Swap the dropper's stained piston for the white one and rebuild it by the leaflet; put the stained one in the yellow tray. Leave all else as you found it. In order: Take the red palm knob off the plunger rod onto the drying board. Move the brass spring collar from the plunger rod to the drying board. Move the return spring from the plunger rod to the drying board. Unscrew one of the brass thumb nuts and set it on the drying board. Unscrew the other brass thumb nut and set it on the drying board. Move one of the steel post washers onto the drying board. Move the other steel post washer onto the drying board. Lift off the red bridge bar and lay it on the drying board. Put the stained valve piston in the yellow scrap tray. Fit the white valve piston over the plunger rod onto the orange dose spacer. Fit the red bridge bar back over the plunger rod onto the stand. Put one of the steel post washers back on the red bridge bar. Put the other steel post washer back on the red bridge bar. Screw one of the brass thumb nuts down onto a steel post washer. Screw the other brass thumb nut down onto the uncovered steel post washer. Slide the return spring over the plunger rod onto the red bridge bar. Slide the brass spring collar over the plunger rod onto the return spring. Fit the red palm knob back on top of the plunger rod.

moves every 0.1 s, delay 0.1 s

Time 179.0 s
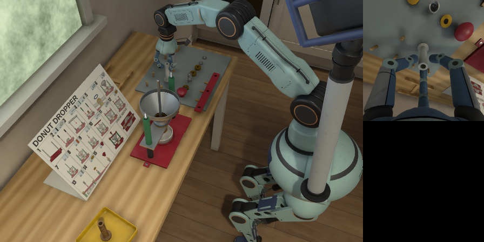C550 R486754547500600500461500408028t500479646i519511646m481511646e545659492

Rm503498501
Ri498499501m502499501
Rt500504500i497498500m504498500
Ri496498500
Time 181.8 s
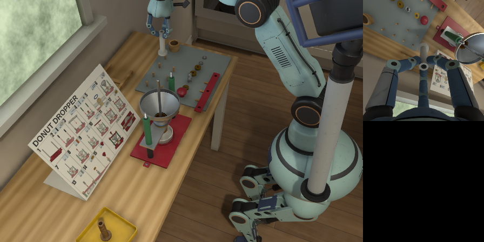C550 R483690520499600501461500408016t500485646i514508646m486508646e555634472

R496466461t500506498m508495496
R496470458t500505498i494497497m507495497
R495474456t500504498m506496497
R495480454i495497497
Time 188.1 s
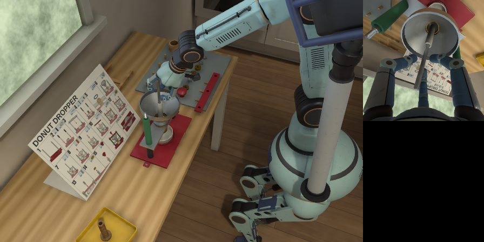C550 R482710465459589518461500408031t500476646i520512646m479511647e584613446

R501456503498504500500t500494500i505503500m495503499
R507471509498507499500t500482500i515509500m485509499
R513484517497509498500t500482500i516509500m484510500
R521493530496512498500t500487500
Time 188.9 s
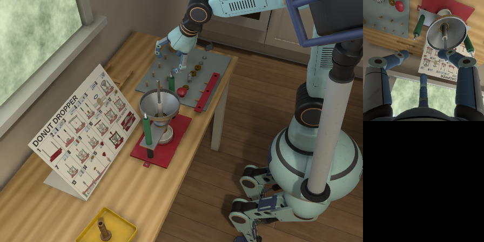C550 R493689480465592520440495420069t500457647i537521646m463521647e596610444

R532504543495517497500
R531508542495517497500
R529512541495518497500
R527517537495518497500
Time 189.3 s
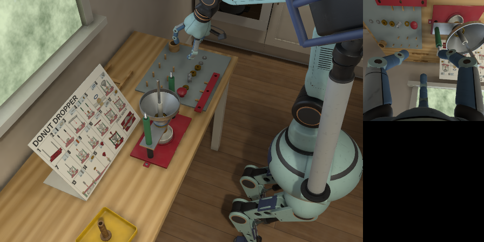C550 R509691500474595519421490440070t500457647i537521646m463522647e596610443

R524521533496518497500
R522526530496518497500
R519530527495518497500
R516534523494518497500
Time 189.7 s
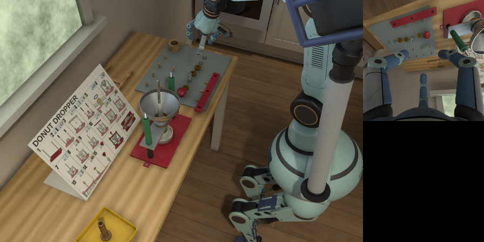C550 R521700515482597517407489465070t500457647i537521646m463522647e591611447

R514538520495517497500
R511542515495517497500
R509546512495518498500
R506551509495517498500
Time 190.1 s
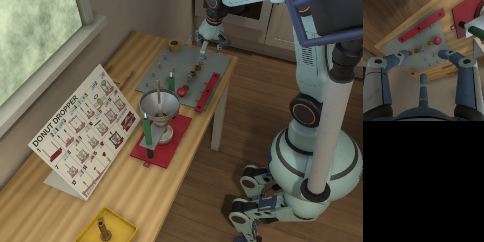C550 R527717524491599512401492492070t500457647i537521646m463522647e583615457

R504553506495517497500
R501553503495516498500
R500554501496516498500
R500553500496515498500
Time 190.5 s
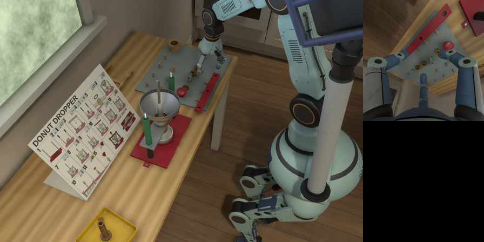C550 R529740526496600506402495518070t500457647i537521646m463522647e573622470

R500550500496514498500
R500538500497510499500
R500525500498505500500
R500512500500502500500
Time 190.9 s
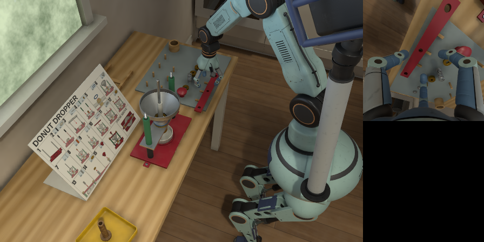C550 R529761526500600500407500537070t500457647i537521646m463522647e563632481

hold
hold
hold
R501506499
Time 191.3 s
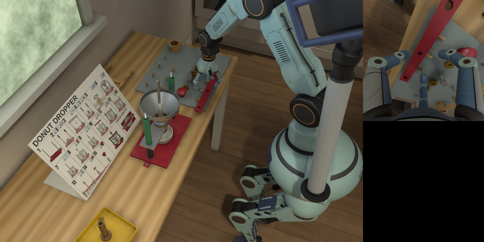C550 R529764526500600500408500539070t500457647i537521646m463522647e562634482

R501512499
R501517499
R501520499
R500518500
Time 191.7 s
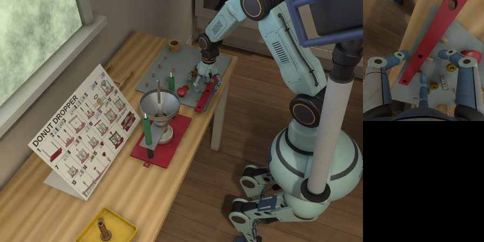C550 R530768526500600500408500539070t500457647i537521646m463522647e561636484

R500513500
R500507500
hold
hold
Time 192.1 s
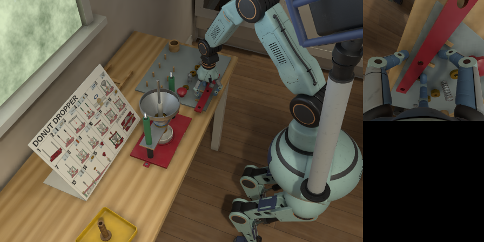C550 R530774526500600500408500539070t500457647i537521646m463522647e558640486

Rt500506500i495497500m505497500
Rt500512500i490494500m510494500
Rt500512500i490494500m510494500
Rt500512500i490494500m511494500
Rt500503499i497498499m504498499
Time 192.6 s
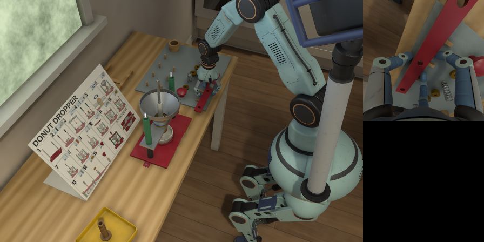C550 R530774526500600500408500539052t500467647i530517647m470517647e558640486

Rt500505498i494496498m507496498
Rt500508497i491494496m509494496
Rt500509497
Rt500510497i492494497m506494497
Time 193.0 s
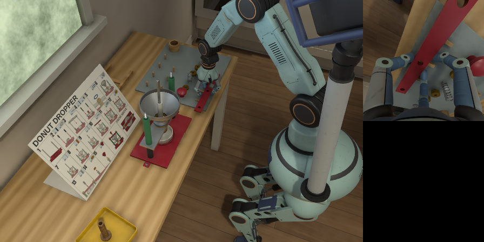C550 R530774526500600500408500539043t500470646i525515646m476515646e558640486

Rt500511497i496494499
Rm502493499
Rt500510497i498493499
hold
R500498500
R500491500
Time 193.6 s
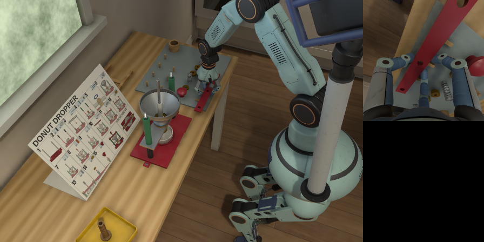C550 R530774526500600500408500539037t500471646i521514645m479514645e558640486

R500482500i499492498m502492498
R500471500
R500461500
R500452500m501492498
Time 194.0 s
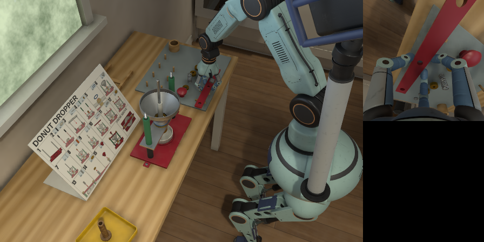C550 R530767526500600500408500539037t500470647i521513645m480513645e561636483

R500447500
R500446500499500500500i500493499m500492499
R500445500
R499445499
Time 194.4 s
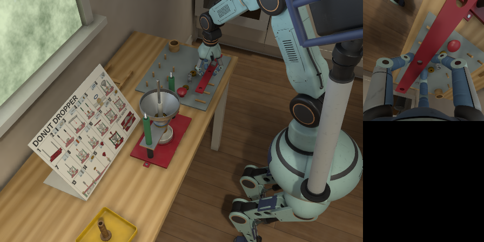C550 R530742526499600500408499539037t500470647i521513645m479513645e570625474

R498444498
R496446496
R492446493
R487447487
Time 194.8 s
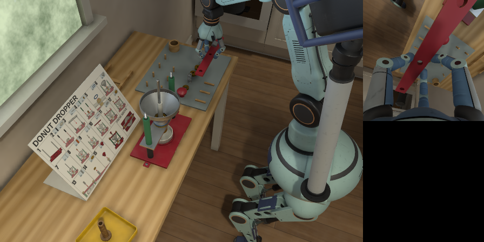C550 R528717525499600500408500539037t500470647i521513645m479513646e577619465

R484452483
R479457478
R473460473
R469469469
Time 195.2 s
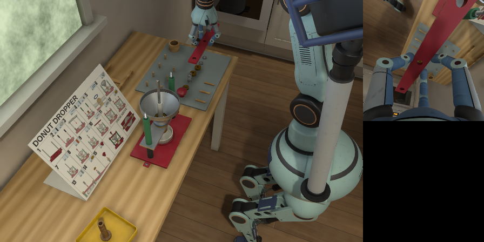C550 R520697516500600500408500539037t500470647i521513645m479513646e581616458

R466476465499499500500
R464483463
R463488462
R463494461
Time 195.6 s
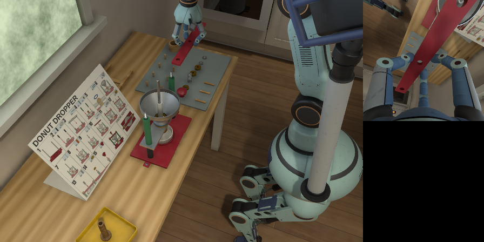C550 R505687501500600500408500539037t500470647i521513645m479513646e578616455

R462498460
R462499460
R461500460
R463500461
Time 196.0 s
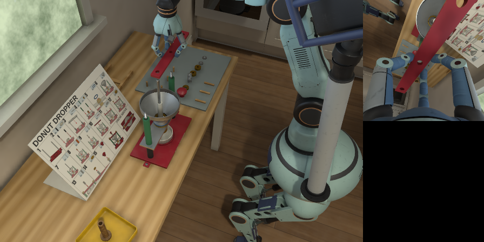C550 R488686484500600500408500539037t500470647i521513645m479513646e571619454

R466500464
R473500472
R482500482
R491499491
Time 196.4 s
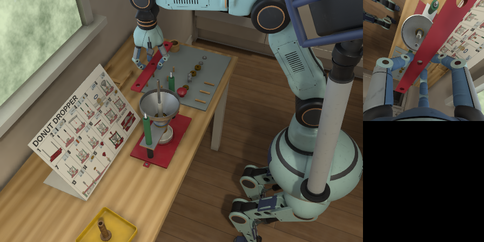C550 R474686470500600500408500539037t500470647i521513645m479513646e560624451

hold
hold
hold
R506507498
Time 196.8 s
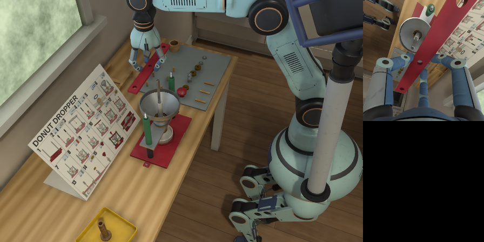C550 R473686468500600500408500539037t500470647i521513645m479513646e558625451

R512514496
R515520495500499500500
R513524496
R507522498
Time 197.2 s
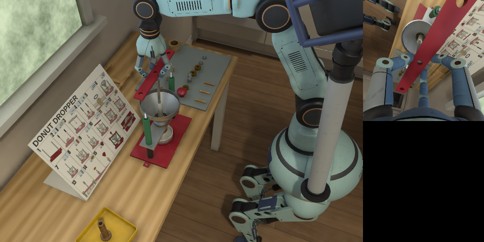C550 R478693467499600500407500538037t500470647i521513645m479513646e562622450

R502517500
R501517500
R501521500
R501524500
